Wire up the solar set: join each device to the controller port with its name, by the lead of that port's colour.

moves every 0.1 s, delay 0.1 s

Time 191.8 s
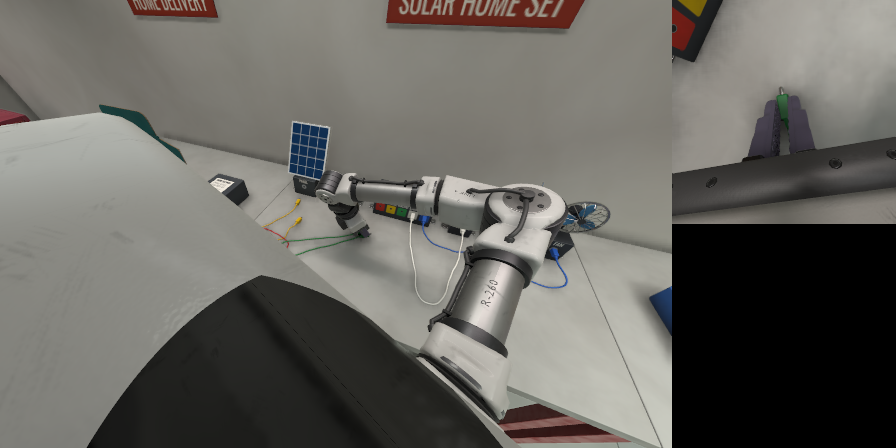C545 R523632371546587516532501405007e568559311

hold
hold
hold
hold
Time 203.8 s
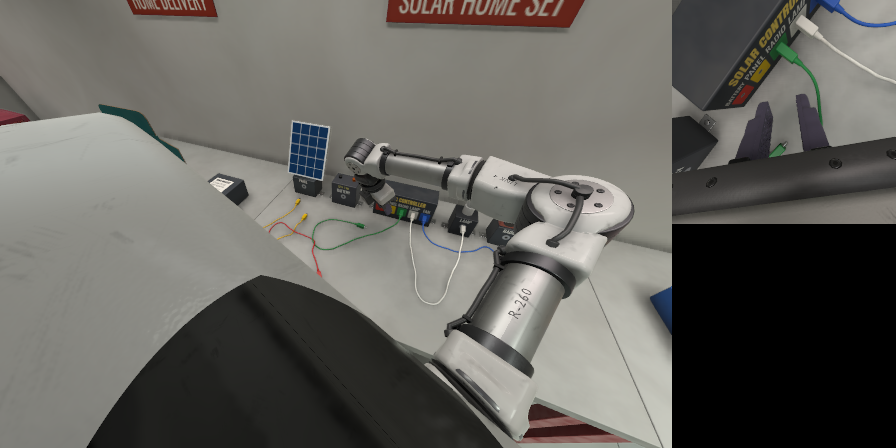C545 R537617383543588519540500409026e574550303

R473506500500544501500e462513535
R472509501500543501500e464515530
R472511501500538500500e464511526
R473512502500532500500e467506520
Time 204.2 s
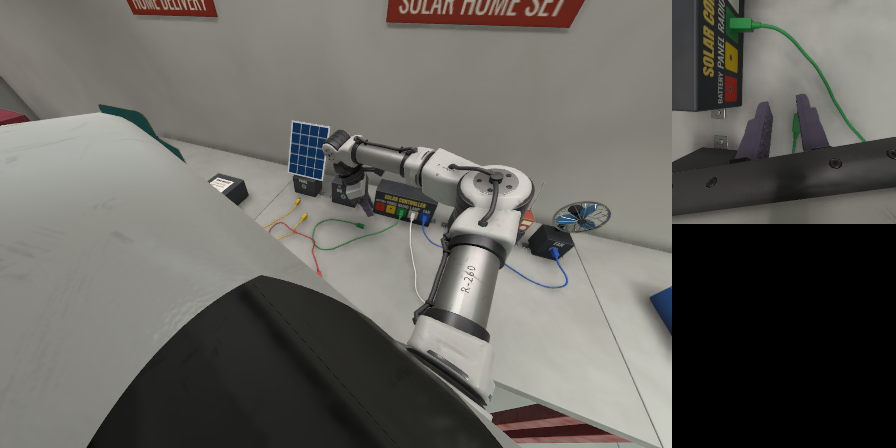C545 R526620383545589491480500402026e558555317

R481512502500521500500e477505513
R489512502500511501500
R495508501
hold
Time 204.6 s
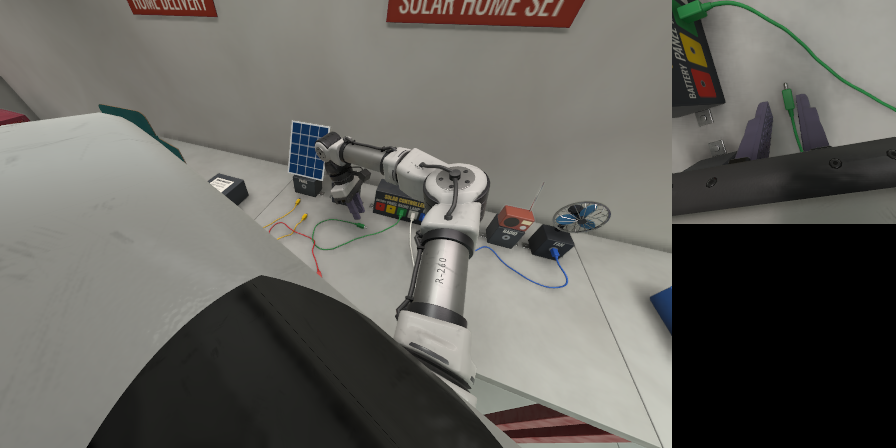C545 R519625383541589479455500411026e548558323

R500500500
hold
hold
hold
R502506499
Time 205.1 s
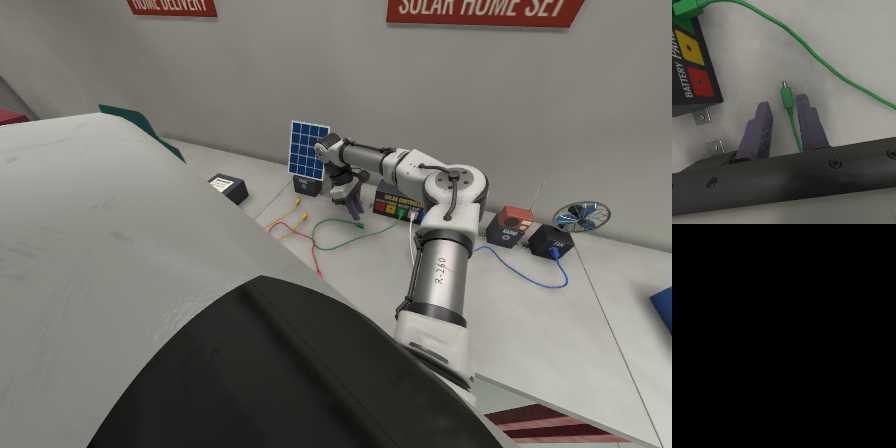C545 R519625383540589480455500410026e548559323

R504512497
R505519496
R503521497
R501518498
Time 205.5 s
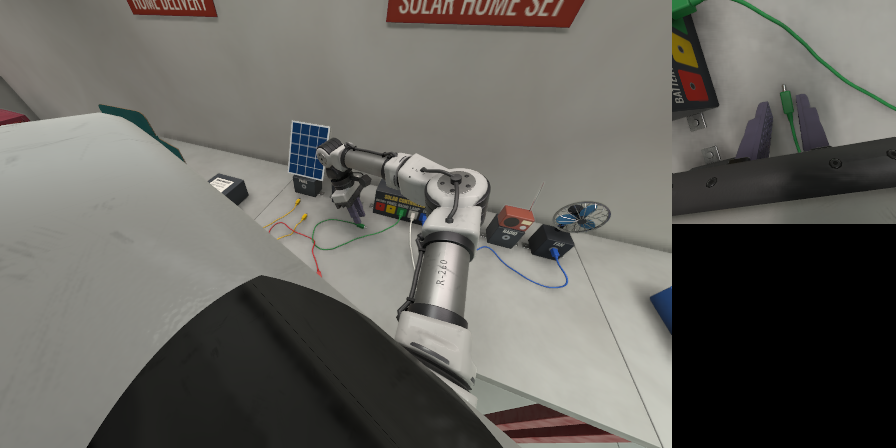C545 R520629382541589480455500410026e550561323

R501513499
hold
R500503500
hold
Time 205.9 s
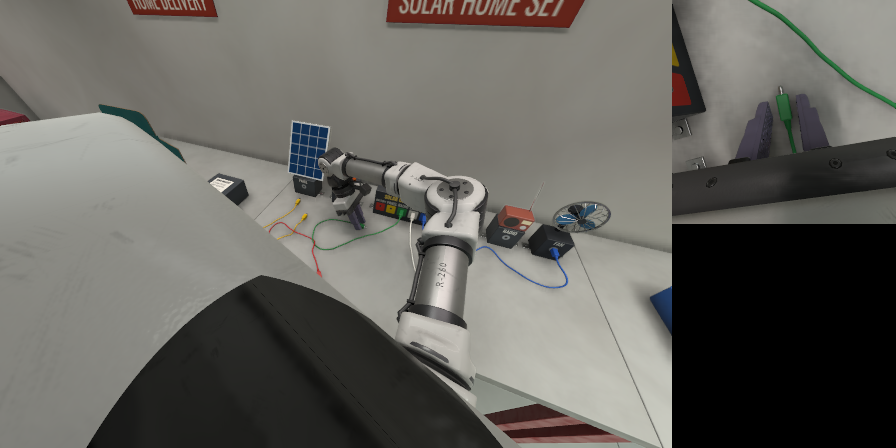C545 R520635382541589480456500410026e550564323

R500500500501500500474
Re499496500
hold
hold
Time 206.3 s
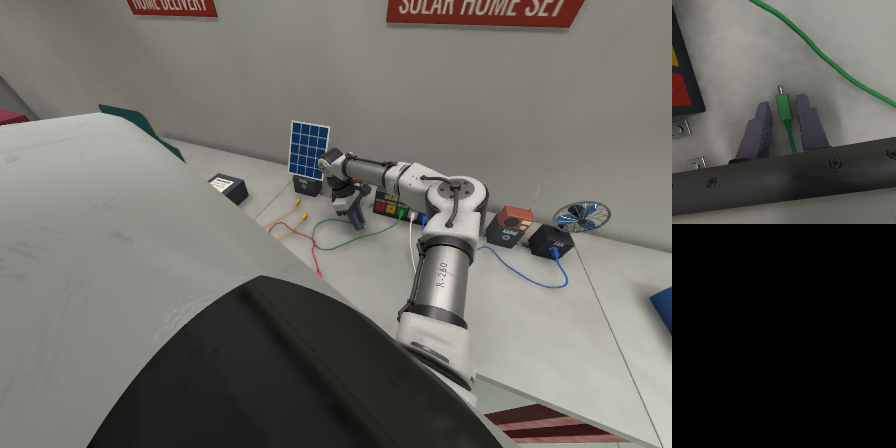C545 R520635382541589481456501410026e551564323

hold
hold
hold
hold
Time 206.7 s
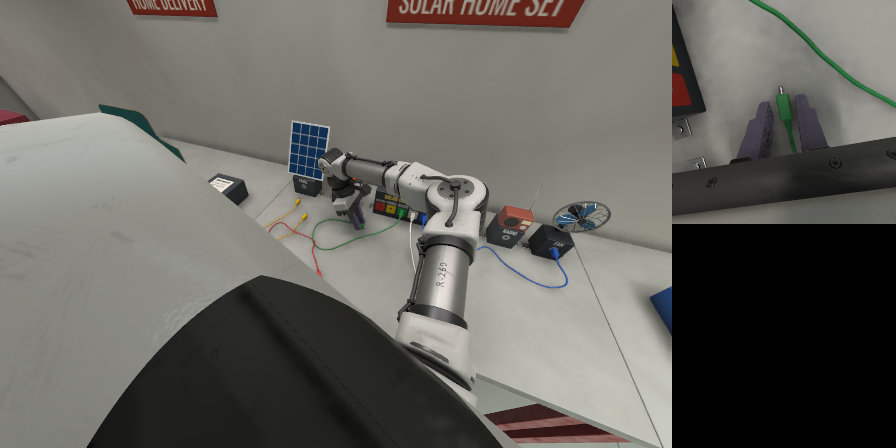C545 R520635382541589481456501410017e551563323

hold
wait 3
R500492500
R504484498500499500500
R516474493500496500500e513479489
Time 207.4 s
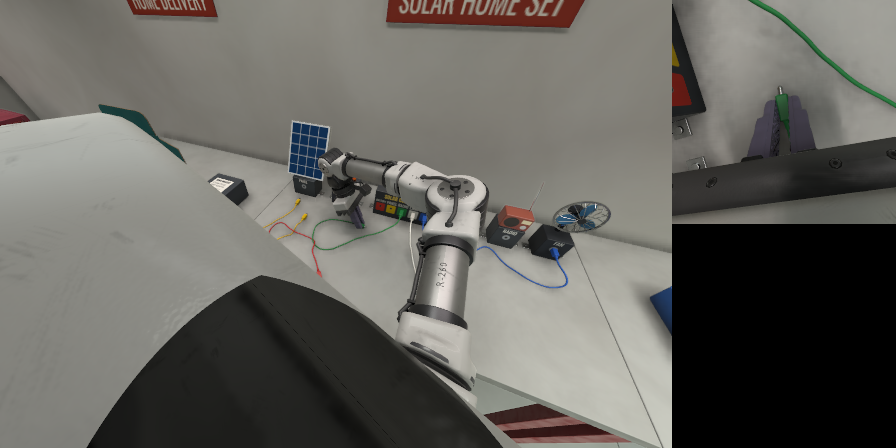C545 R520634382541589480456501410011e551563323

R531469487500492499500
R545471482500484500500
R554479480499476500500
R558485479499471500500e547478452
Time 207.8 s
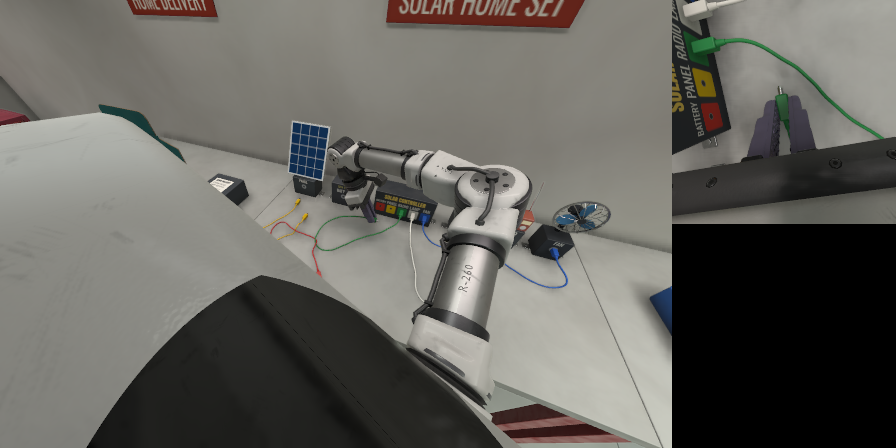C545 R532623377543589486467501406011e561554315

R558489479499468500500
R558491479500466500500e549497440
R559494479500466500500
R559496480500466500500e545517431
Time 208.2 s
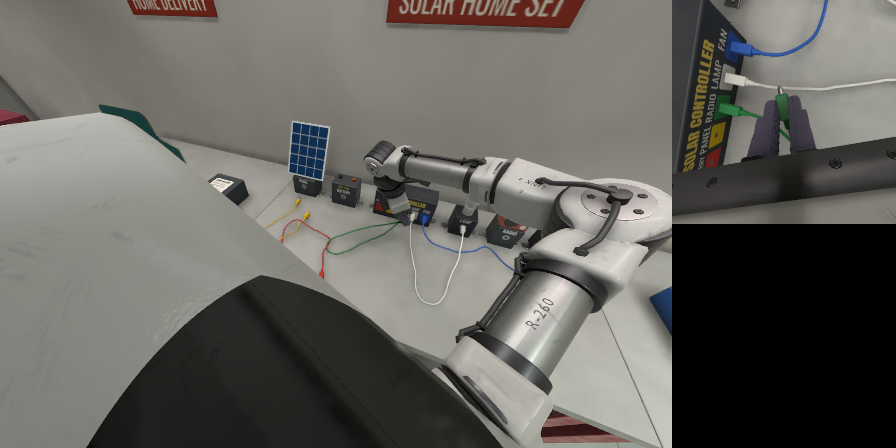C545 R555618369545589505511500401011e581548294

R558496480500466499500e538519429
R558498481500466499500e530517427
R558499481500466500500e520512430
R558501481500466500500e514516433
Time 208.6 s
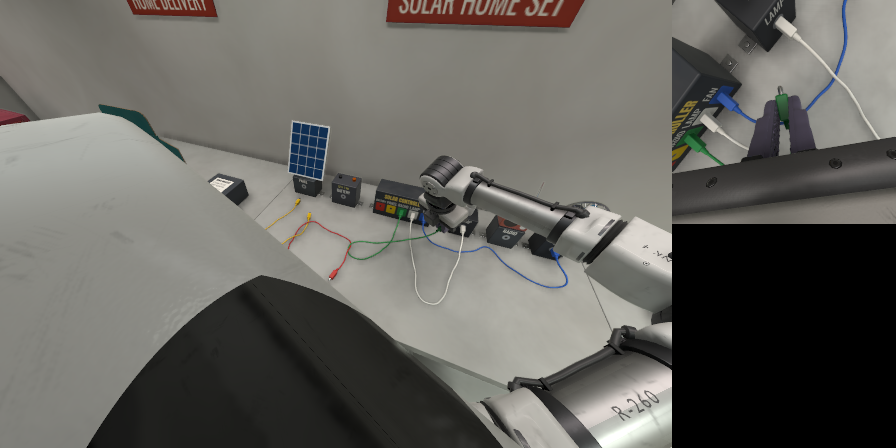C545 R579616361538589526556500417011e596554265

R558502482500467500500e509519442
R558506483500471499500e505521454
R558509486500477499500e503521467
R552515493500486499500
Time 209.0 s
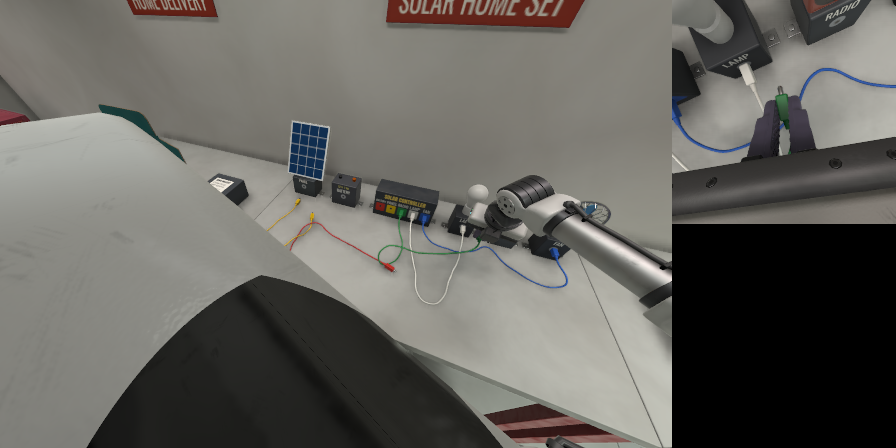C545 R603617354522589539586500450011e601561241

R544519500500493500500
R528519506
R514515508500499499500
R503508506
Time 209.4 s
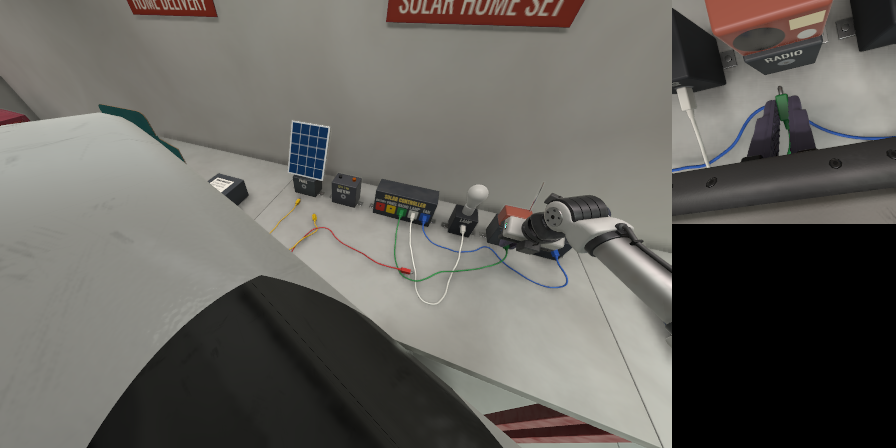C545 R621624352517589542592501462011e602570238

hold
hold
hold
R503500502
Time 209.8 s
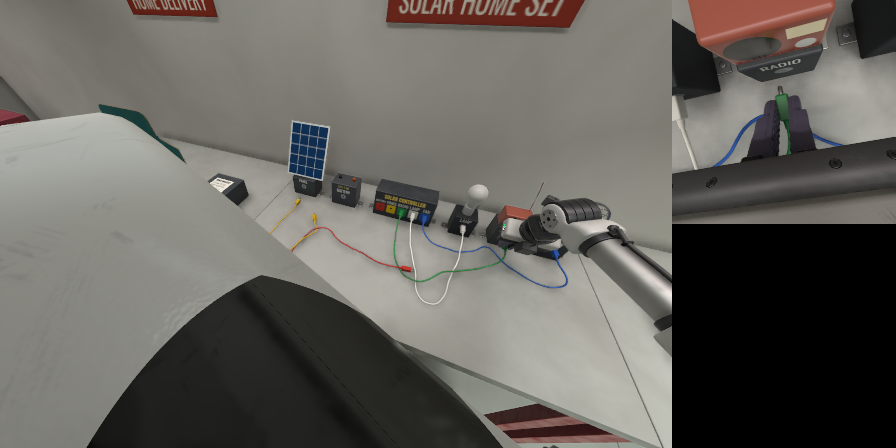C545 R622626354517589542593500462011e602571239

R506500503
R507500505
R507499506
R505499507e500497508
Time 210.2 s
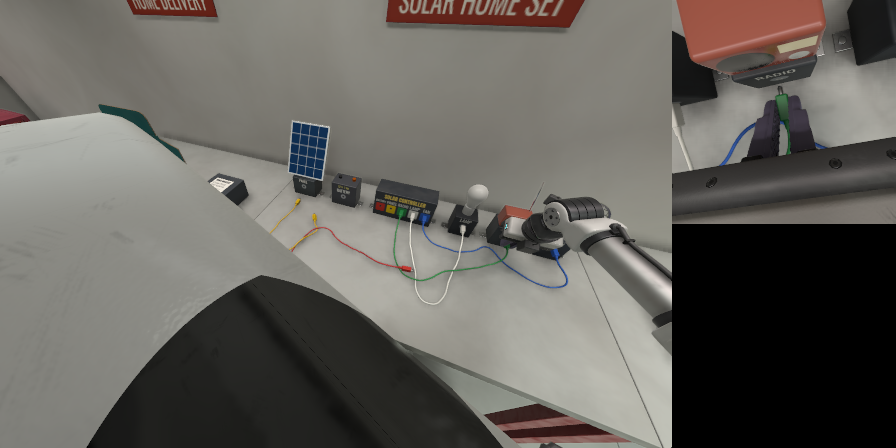C545 R624626355517589542593500462011e602572240

R504500507
R503500508
R504500510502500500500
R504500509
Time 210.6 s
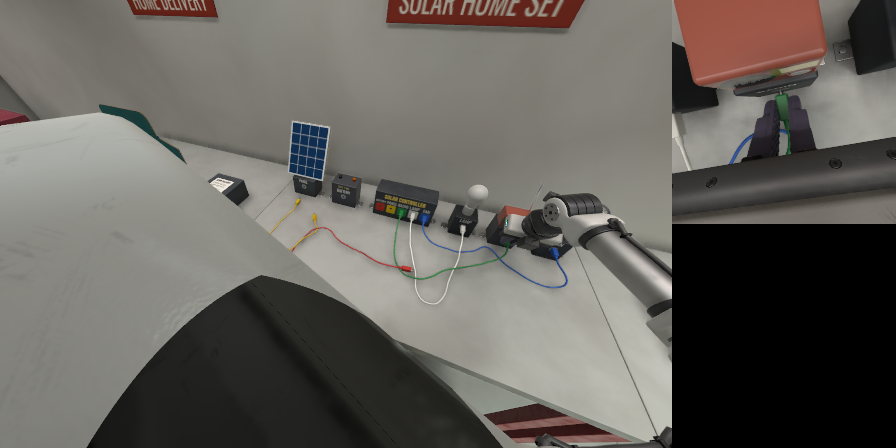C545 R626626358517589541593500462011e602571244

R504500507502500499500
hold
hold
R502500502
R500500499501500499500
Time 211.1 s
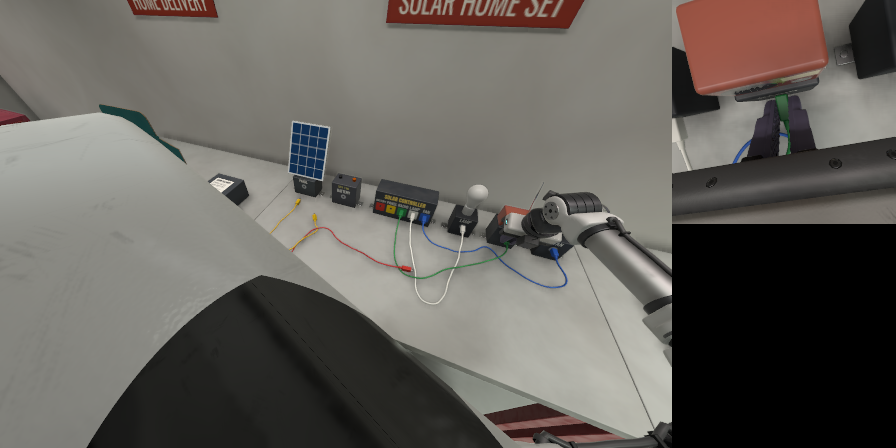C545 R626627359517589542593500462011e602572245

R500500499500500500500
hold
hold
hold
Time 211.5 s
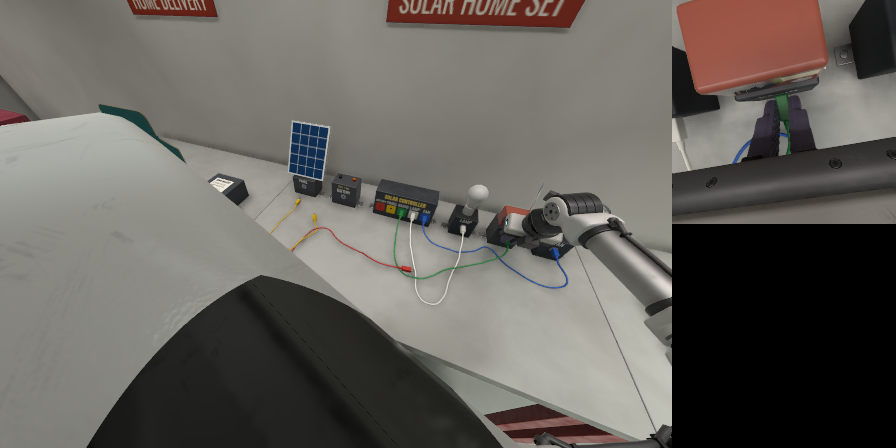C545 R626626358517589542593500463011e602572244

hold
R500500499
hold
R500500498
hold
hold
R500500498499500500515
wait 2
R500499499500500500500
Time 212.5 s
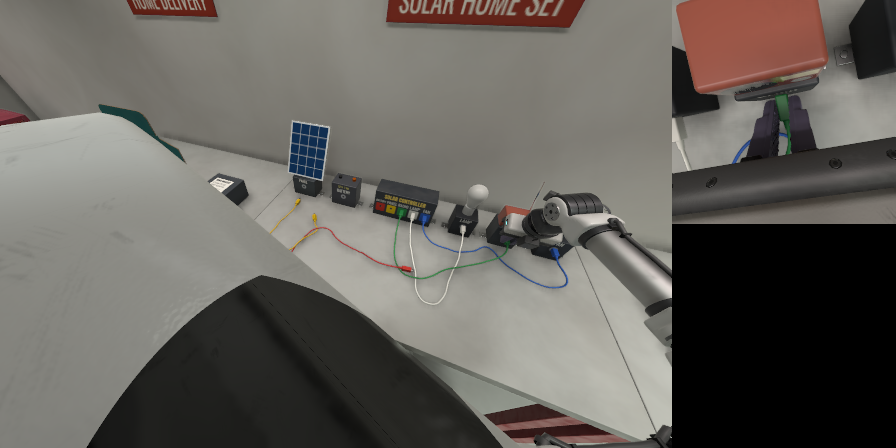C545 R626627358517589542593500463019e602572244

hold
hold
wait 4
R500500501
hold
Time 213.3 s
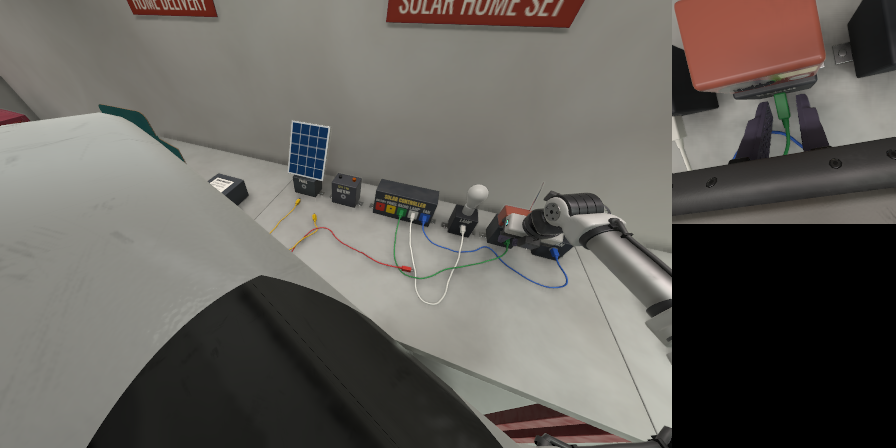C545 R626626358517589542593500463026e602572244

hold
hold
R498494497
R495486493
R484476488500503500500e498482486
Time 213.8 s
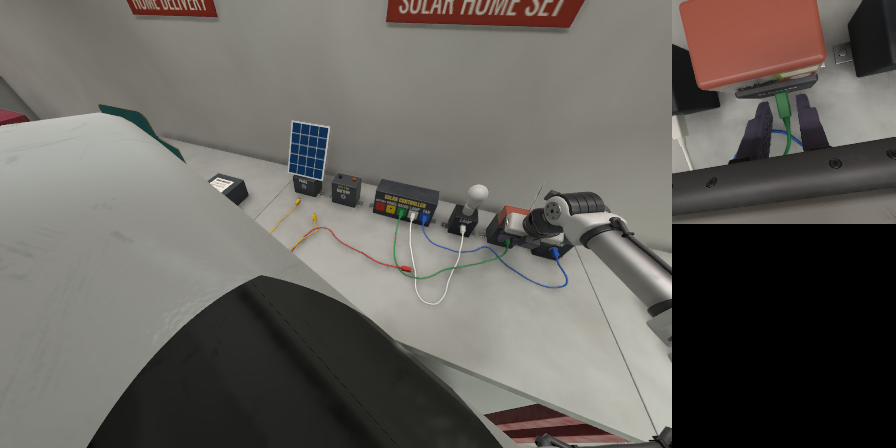C545 R625625357517589542593500463026e602572244

R472472484500508500500e496473482
R458475483500517500500
R448483484500526500500
R443491486500533500500
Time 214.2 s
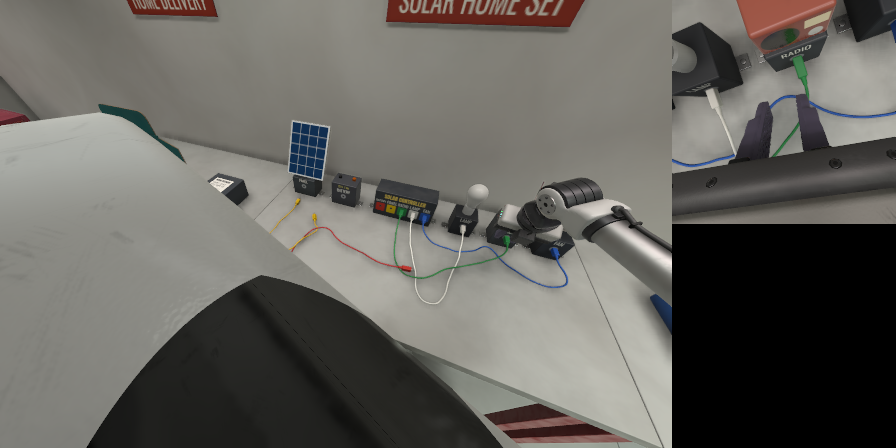C545 R612614351524589539585500448026e601562238

R441497487500537500500
R441500489500539500500e492473540
R440503489500539499500e493484549
R440505489500538499500
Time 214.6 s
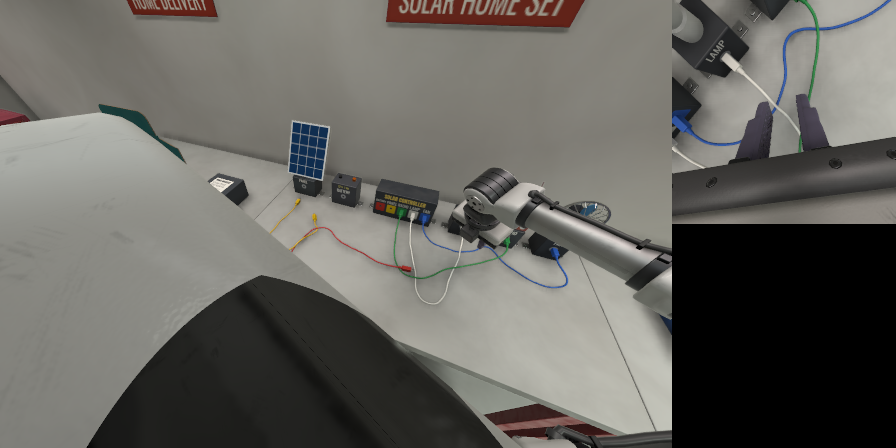C545 R589613346541588523548500412026e598551247

R439508490500538500500
R440510491500538500500
R440513491499535499500e481504560
R447516493499526499500e482507550
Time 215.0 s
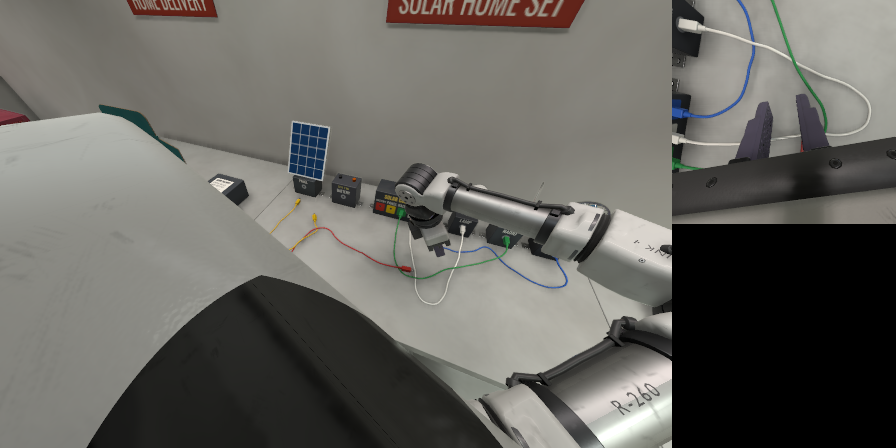C545 R561617341548588496492500400026e591550276

R457518495500517500500e484508538
R474519497500509501500
R488516499500504501500
R496510500
